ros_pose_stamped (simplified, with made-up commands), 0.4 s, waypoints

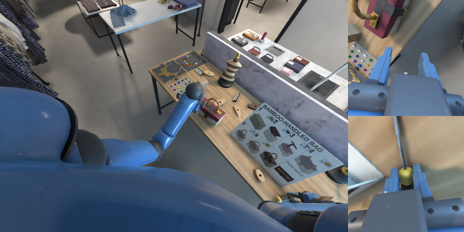R 260 -623 872, 18 11 -98, -89 -41 -21, 26. L 530 18 1098, 32 -14 -94, -93 17 -34, 50. Base. Head 18 60. Camera 93 22 1719, 47 15 -87, 31 -95 0
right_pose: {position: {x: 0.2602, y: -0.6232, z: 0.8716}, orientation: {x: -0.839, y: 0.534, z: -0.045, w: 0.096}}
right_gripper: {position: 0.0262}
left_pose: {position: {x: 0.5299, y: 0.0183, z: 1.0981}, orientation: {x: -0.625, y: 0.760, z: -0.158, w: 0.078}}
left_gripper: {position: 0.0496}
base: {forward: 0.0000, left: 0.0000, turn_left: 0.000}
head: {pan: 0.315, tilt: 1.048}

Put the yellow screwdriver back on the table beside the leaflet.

right_pose: {position: {x: 0.2604, y: -0.6232, z: 0.8695}, orientation: {x: -0.838, y: 0.535, z: -0.041, w: 0.098}}
right_gripper: {position: 0.0382}
left_pose: {position: {x: 0.5302, y: 0.0176, z: 1.0979}, orientation: {x: -0.625, y: 0.760, z: -0.158, w: 0.078}}
base: {forward: 0.0000, left: -0.0002, turn_left: 0.000}
head: {pan: 0.313, tilt: 1.047}
